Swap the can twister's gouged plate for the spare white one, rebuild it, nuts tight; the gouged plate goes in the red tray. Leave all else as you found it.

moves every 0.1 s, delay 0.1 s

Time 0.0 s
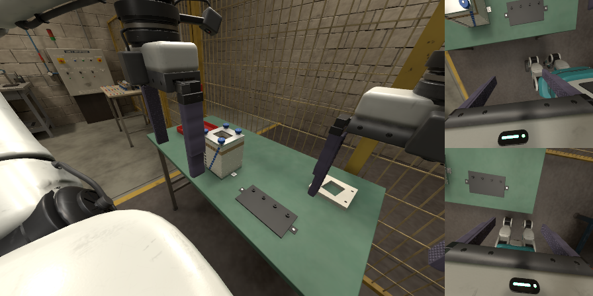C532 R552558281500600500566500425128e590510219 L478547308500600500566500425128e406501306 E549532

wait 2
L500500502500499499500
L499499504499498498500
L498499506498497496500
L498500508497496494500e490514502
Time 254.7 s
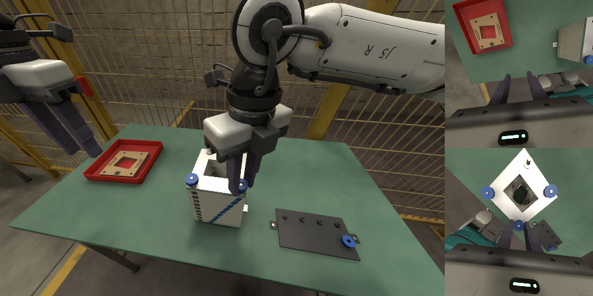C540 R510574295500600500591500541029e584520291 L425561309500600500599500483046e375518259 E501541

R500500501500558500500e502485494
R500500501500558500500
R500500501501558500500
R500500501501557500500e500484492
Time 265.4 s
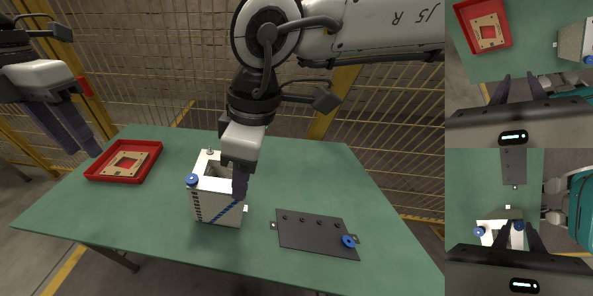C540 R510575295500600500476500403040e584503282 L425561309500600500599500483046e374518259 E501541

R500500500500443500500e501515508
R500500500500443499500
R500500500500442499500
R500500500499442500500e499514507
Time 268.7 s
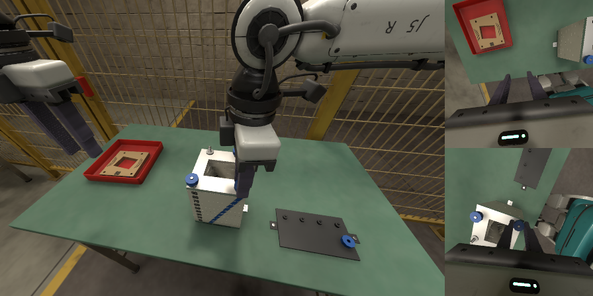C540 R510575295500600500493500400027e584506284 L425561309500600500599500483046e375518259 E501541

R500500501500558500500
R500500501500558500500e495482488
R500500501500557500500
R500500501500557500500
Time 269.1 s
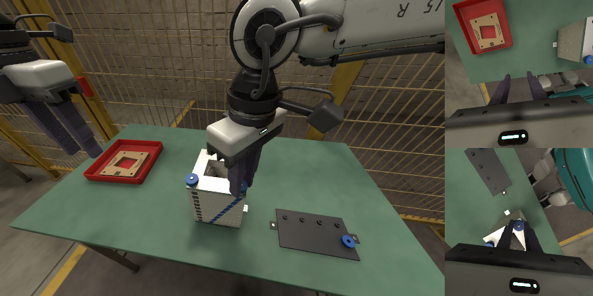C540 R510575295500600500419500442027e583498279 L425561309500600500599500483046e375518259 E501541

R500500501500558500500e491480485
R500500501501558500500
R500500501501558499500
R500500501500558499500
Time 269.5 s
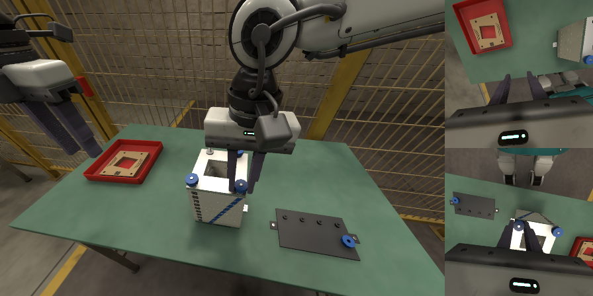C540 R510575295499600499401500514027e579490273 L425561309500600500599500483046e375518259 E501541

R500500501500557500500
R500500501500557500500
R500500501500554499512e482482480
R500500501500534499500
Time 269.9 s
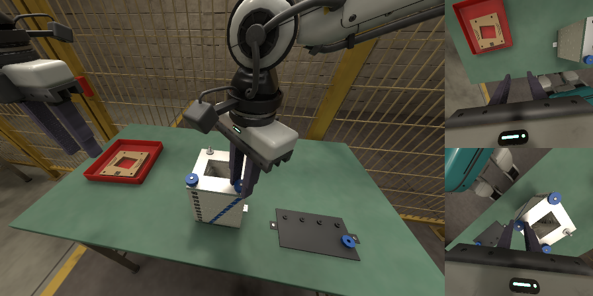C540 R510575295499600500456500590027e574482266 L425561309500600500599500483046e375518259 E501541

hold
hold
R500500500500500500500
hold
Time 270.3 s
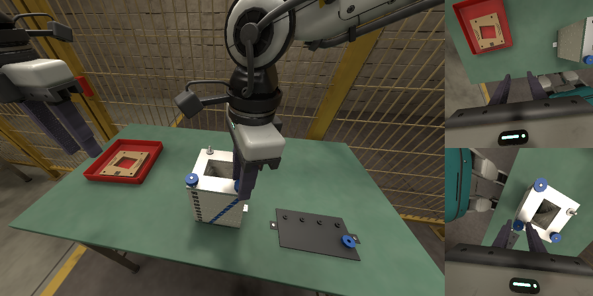C540 R510575296500600500485500599039e571479262 L425561309500600500599500483046e375518259 E501541

R500500499500496500500
R501500500500476500500
R501501500500455500500
R500501500500446500500
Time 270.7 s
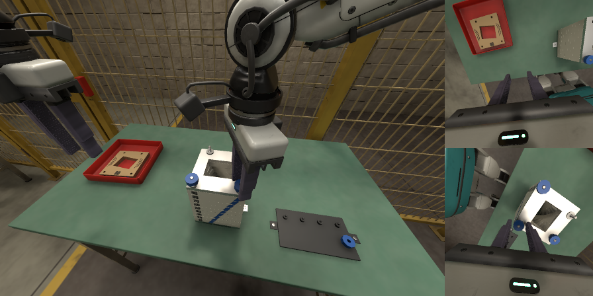C540 R510575296500600500470500595039e572480264 L425561309500600500599500483046e375518259 E501541

R500500500500445500500
R500500500500445500500
R500500500500445500500e509516515
R500500500500445500500
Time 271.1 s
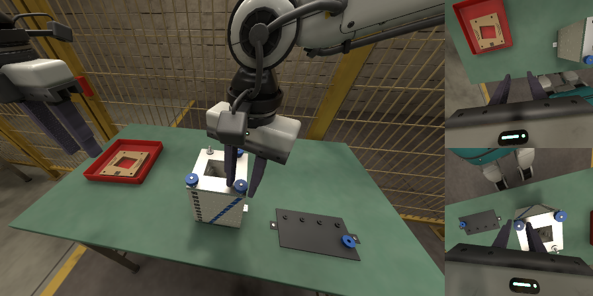C540 R510575295500600500410500543039e579488272 L425561309500600500599500483046e375518259 E501541

R500500500500445500500
R500501500500445500500
R500500501500445500500e505516511
R500500500500445500500
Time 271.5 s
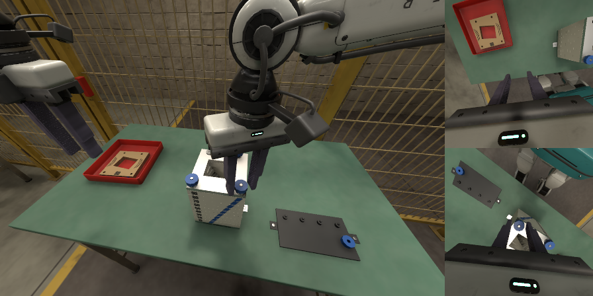C540 R510576295500600500408500462039e582496278 L425561309500600500599500483046e375518259 E501541

R500500500500444500500
R500501500500444500500
R500500500500445500500e502514508
R500500500500445500500
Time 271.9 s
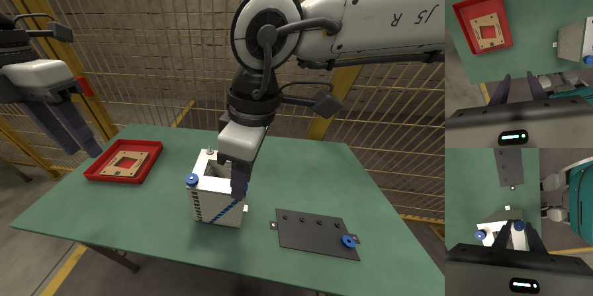C540 R510575296500600500467500406039e584504283 L425561309500600500599500483046e375518259 E501541

R500500500500445500500
R500500500500445500500
R500500500500448500475e499511506
R500500500500468499500
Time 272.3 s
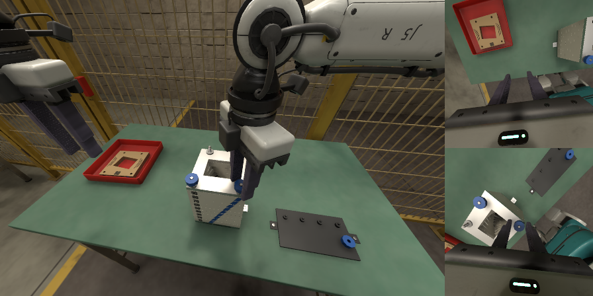C540 R510575296500600500547501412039e585510286 L425561309500600500599500483046e375518259 E501541

R499500500500489499500
R499500499500498500500
R500500500
hold
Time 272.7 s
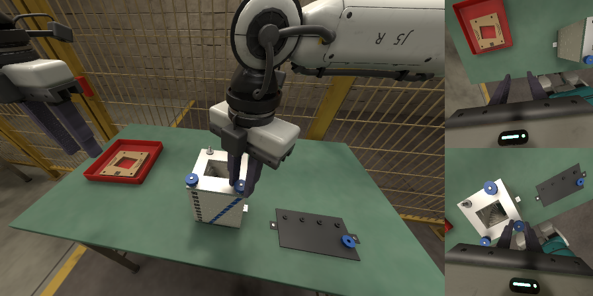C540 R510575296500600500571500429029e584512287 L425561309500600500599500483046e375518259 E501541

hold
hold
R500500500500523500500
R500501500500545500500
R499501500500553500500
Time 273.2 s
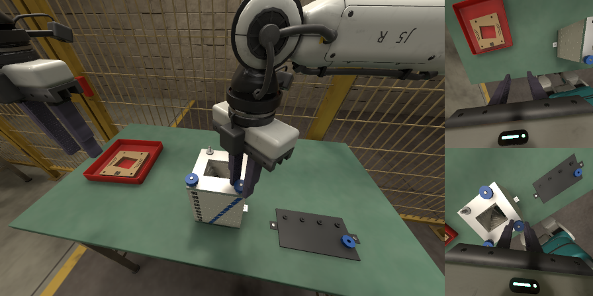C540 R510575295500600500553500415028e584511287 L425561309500600500599500483046e375518259 E501541

R499501500500554500500e499484492
R499501501500554500500
R499500501500554500500
R499500501500554500500e498484490
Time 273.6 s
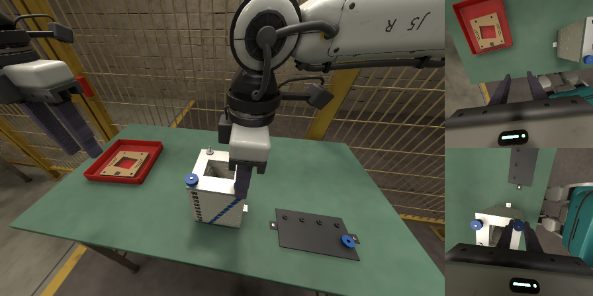C540 R510576295500600500475500403028e584505284 L425561309500600500599500483046e374518259 E501541

R499500501501553500500
R499500501501553500500
R499501501501554500500
R500501502501554500500e494481487
